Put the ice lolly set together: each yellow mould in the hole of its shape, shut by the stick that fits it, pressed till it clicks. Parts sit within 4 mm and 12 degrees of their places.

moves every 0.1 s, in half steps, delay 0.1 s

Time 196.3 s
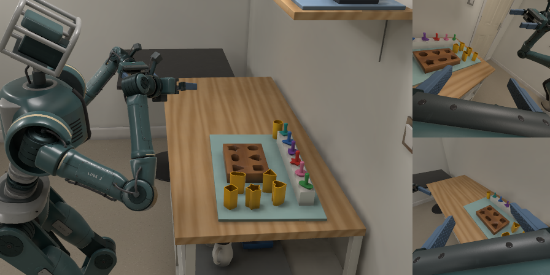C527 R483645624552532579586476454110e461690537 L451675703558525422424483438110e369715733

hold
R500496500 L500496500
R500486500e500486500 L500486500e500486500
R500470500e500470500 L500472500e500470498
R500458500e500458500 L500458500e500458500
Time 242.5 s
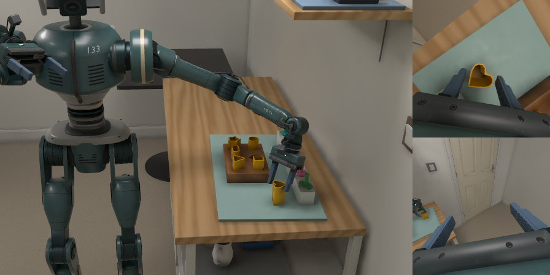C527 R404614559578532447452476415110e317658583 L567732615476594476431501572059e525666677

hold
hold
L500500500
L500500500500500500487
hold
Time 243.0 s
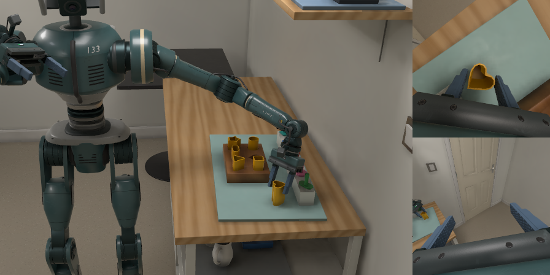C527 R404613559578532447452476415110e317658583 L567735615477594476431501572053e524667676

hold
hold
L500498500
L500480500500494500500
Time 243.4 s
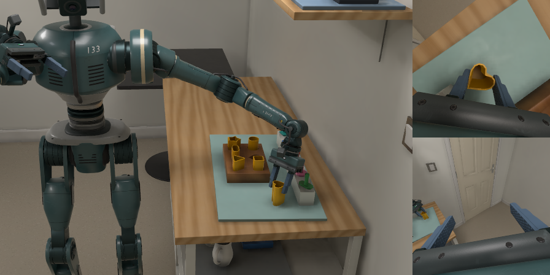C527 R404613559578532447452476415110e318658583 L567735615477594476430501572044e524667676

L502462502500488500500e500494520
L501460506500478500500
L501468510500468500500
L501472514500462500500
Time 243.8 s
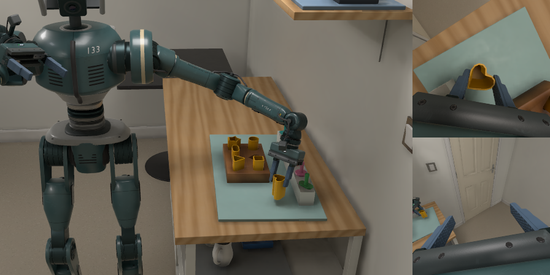C527 R404614559578532447452476415110e318658583 L567729616479594474425501566044e524666680

L499474516500460500500
L498476518500460500500
L498478522500460500500
L498482524500462500500
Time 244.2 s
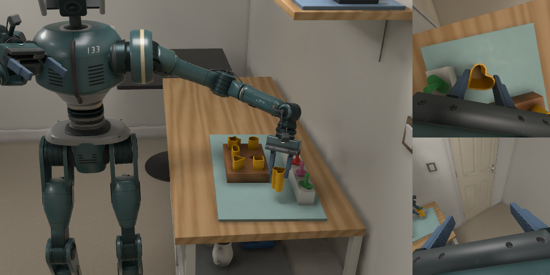C527 R404613559578532447452476415110e318658583 L567723619488594469408501538044e521667689

L496482524500462500500
L496482524500460500500
L498484526500460500500
L498486526500462500500
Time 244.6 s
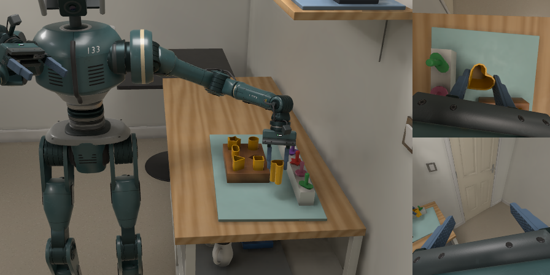C527 R404613559578532447452476415110e318658583 L566719624498594466401501511044e516669697

L496486526500462500500
L495486528500462500500
L495486530500460500500e474516522
L495488530500460500500
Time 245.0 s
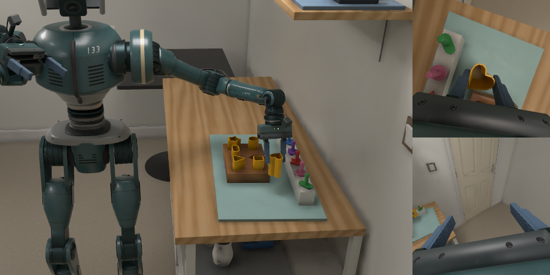C527 R404613559578532447452476415110e318658583 L565715630507594466402501483044e511672703

L495488528500462502500
L495488530500462502500
L497490530500460500500
L495490530500460500500
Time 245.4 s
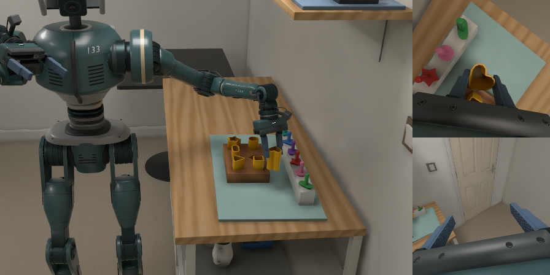C527 R404613559578532447452476415110e318658583 L564713636516594469411500455044e506674707

L495490530500462500500
L493492532500462500500
L495494532500462500500
L495494532500462500500
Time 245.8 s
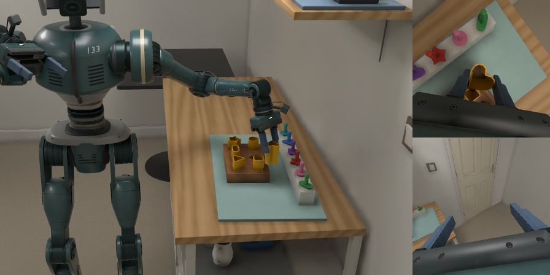C527 R404614559578532447452476415110e318658583 L563711642524594475427500432044e501676710

L493494532500462500500
L493494532500460500500
L493496532500460500500
L493496530500462500500
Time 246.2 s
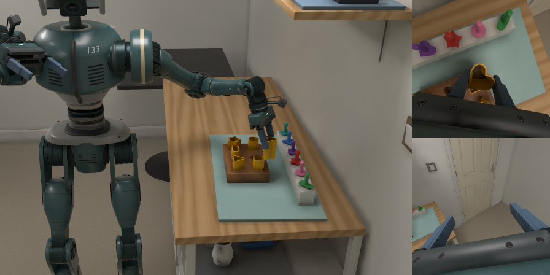C527 R404613559578532447452476415110e318658583 L562710649530594482449500414044e497678712

L493498530500462502500
L493498532500462502500
L493500532500460500500
L493500532500460500500
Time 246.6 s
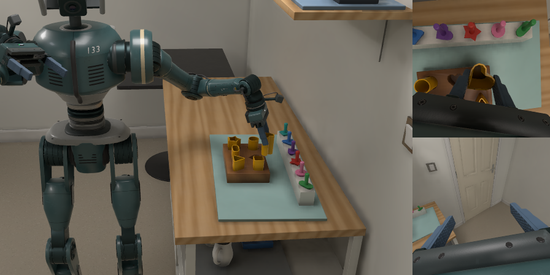C527 R404613559578532447452476415110e318658583 L560709655533594491475500403044e494681713

L493502530500462500500
L491504529500462500500
L491506529500462500500e492504503
L493506528500462500500e497492510
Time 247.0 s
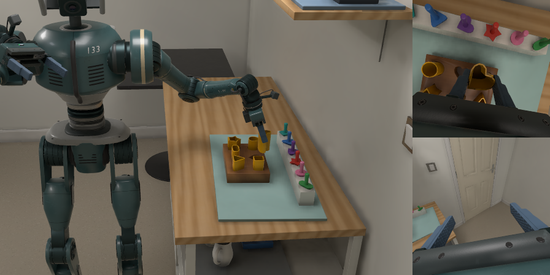C527 R404613559578532447452476415110e318658583 L559710662534594500503499400044e491683713

L493508528502462500500e497494506
L493510528500462500500e496498504
L492514525500460500500e499492510
L492518525500460500500e499494508
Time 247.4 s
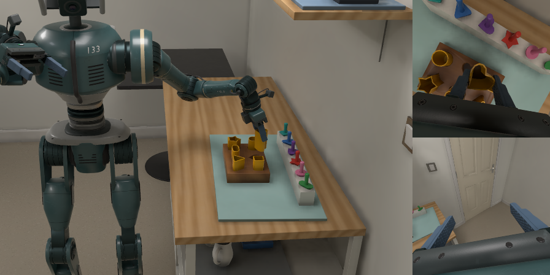C527 R404613559578532447452476415110e318658583 L558711667533594509528499404044e490682714

L494520522500462500500e499494506
L494526518500462500500e502492504
L495528516500464500500e502498500
L495530512500470500500e499508494
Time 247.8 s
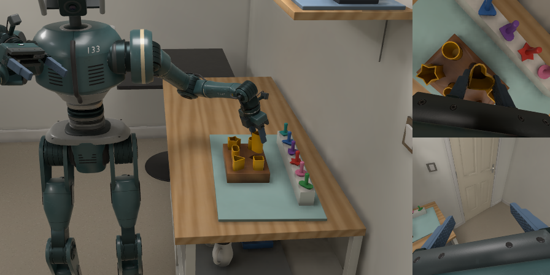C527 R404613559578532447452476415110e318658583 L556716672529594518554499416044e490681716

L497528506500478500500e500504496
L498516502500488500500e502498500
hold
hold
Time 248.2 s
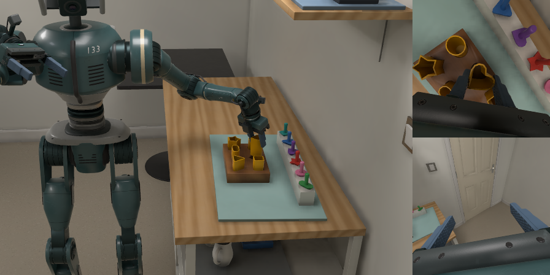C527 R404614559578532447452476415110e318658583 L555721673526594523568499426044e490681715

hold
L500516500
L498530500500502502500
L498538500
L498538500
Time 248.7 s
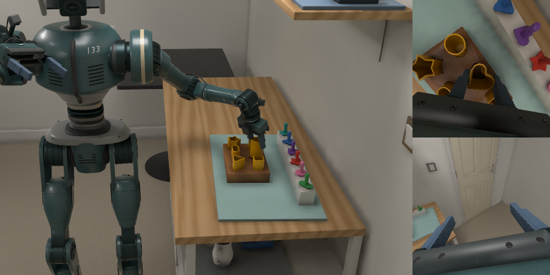C527 R404613559578532447452476415110e318658583 L555724673525594523567500426044e490682715

L498536500
L500532500
L500520500
L500508500
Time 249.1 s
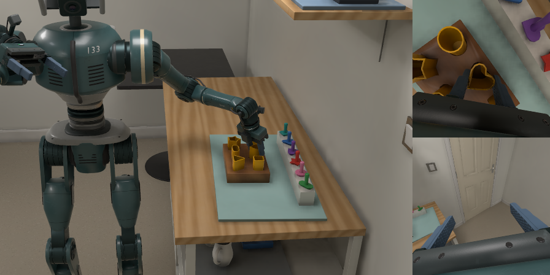C527 R404613559578532447452476415110e318658583 L555731673525594522567500426044e488684714

hold
hold
L500500500500500500512
hold
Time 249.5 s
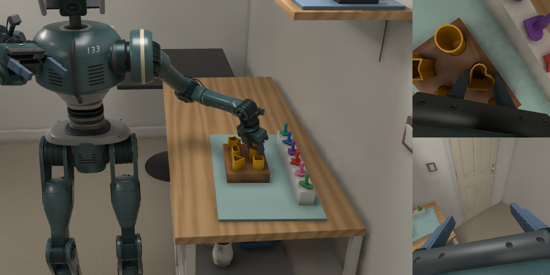C527 R404613559578532447452476415110e318658583 L555733673525594522567500426044e488684714

hold
hold
L500486500
L500458500
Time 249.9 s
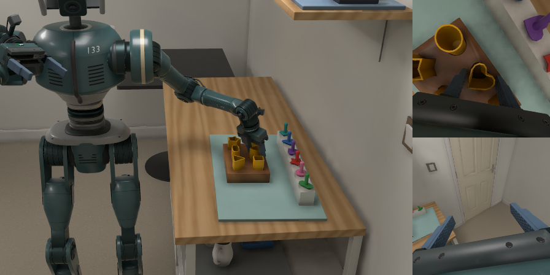C527 R404613559578532447452476415110e318658583 L555732673525594522567500426056e488684714

L504430496500504500500
L513412489500510500500
L533418473500520500474
L557440449500530500500
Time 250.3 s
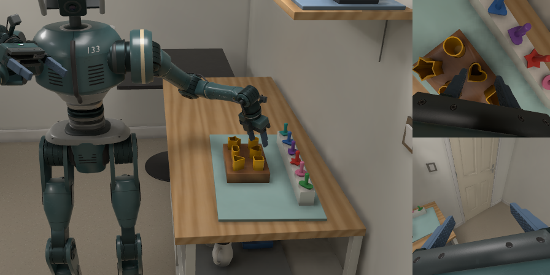C527 R404613559578532447452476415110e318658583 L557717672526594521563500422056e491680715

L572466432500536500500
L581484425500536498500
L581496423500536498500
L581506423500536498500
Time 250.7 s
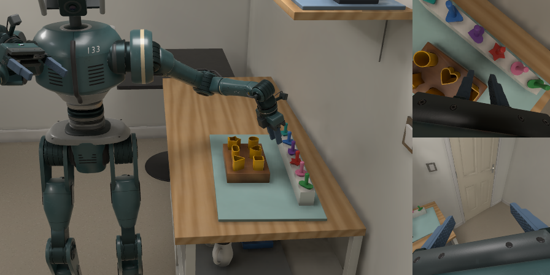C527 R404613559578532447452476415110e318658583 L572711658531594514542500409030e505674708

L579516425500536498500
L577526429498536498500
L562532441498534498500
L542536460498526498500
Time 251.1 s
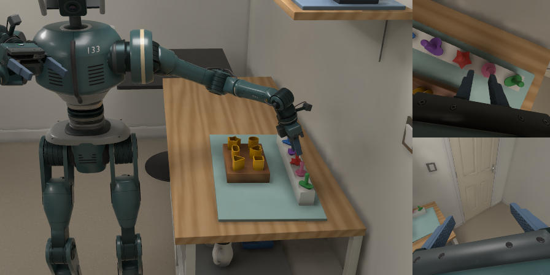C527 R404613559578532447452476415110e318658583 L587714644534594507520500402030e517668696

L522528478500518498500
hold
hold
L498504502
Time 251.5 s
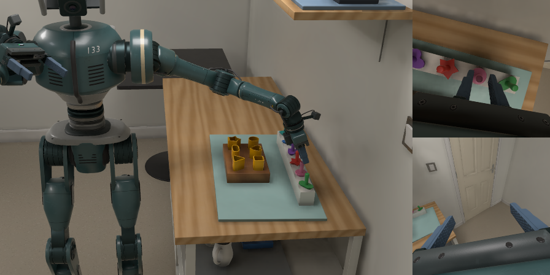C527 R404613559578532447452476415110e318658583 L593719639536593502506500400030e520667691

hold
L500514500
L500534500
L500548502
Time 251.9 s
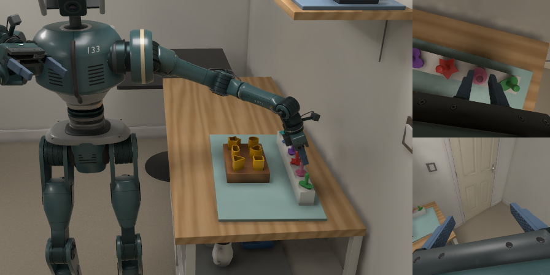C527 R404613559578532447452476415110e318658583 L593721639536593502506500400030e520667691

L498552500
L500540500500500500492
L500520498
L500506500
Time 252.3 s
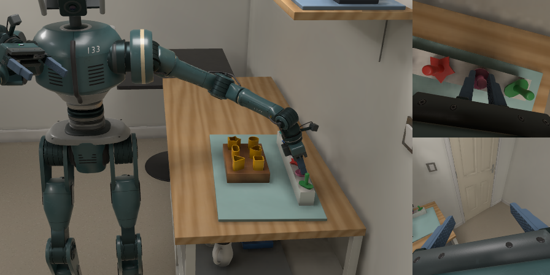C527 R404613559578532447452476415110e318658583 L593730639536593502507500400024e519670690

L500504500
hold
L500504500500500500478
hold
hold
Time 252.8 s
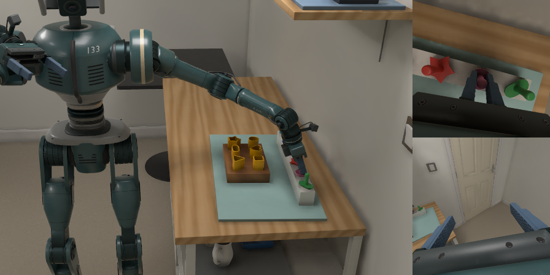C527 R404613559578532447452476415110e318658583 L593730639536593502507500400018e519670690

hold
L500500500
L500478500
L500448500
L500416500
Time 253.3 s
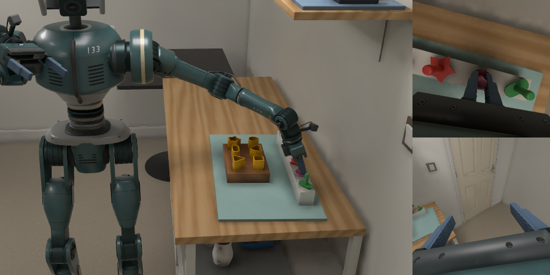C527 R404614559578532447452476415110e318658583 L593729639536593502507500400014e519669690

L497402506
L484412527
L467430553
L453452574
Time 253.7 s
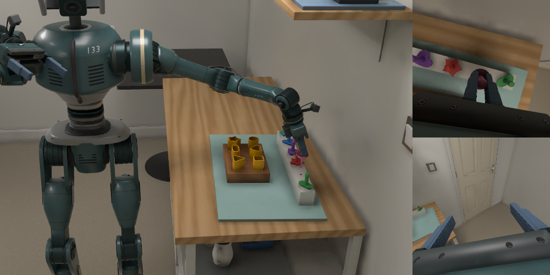C527 R404614558578532447452476415110e318658583 L591710641536593502506500400014e520665694

L446468584
L442484587
L442490589
L442496589
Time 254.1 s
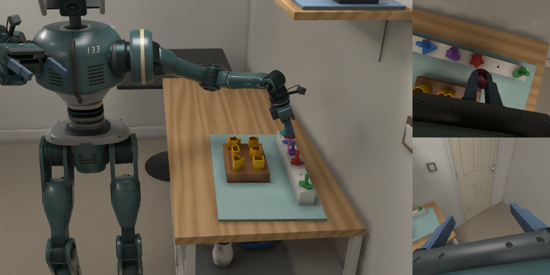C527 R404613559578532447452476415110e318658583 L580702657536593502506500400014e509669708

L440502589
L440506589500498500500e416530545
L440510587e411540530
L442516583e411530528
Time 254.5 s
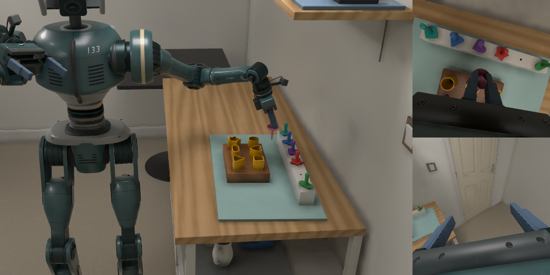C527 R404613559578532447452476415110e318658583 L569702673536593502506500400014e492673720

L447522580500500502500e415512530
L458528561e430510520
L472528540e449518503
L486520519e474518496
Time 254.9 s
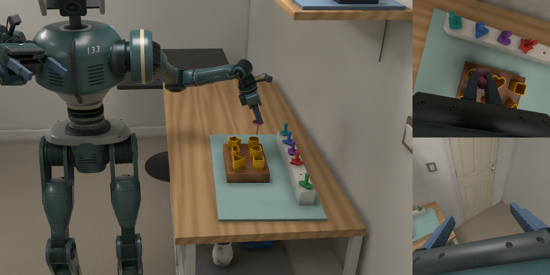C527 R404613559578532447452476415110e318658583 L557706691536593501507499400014e475678725

hold
L500502500
hold
L500504498
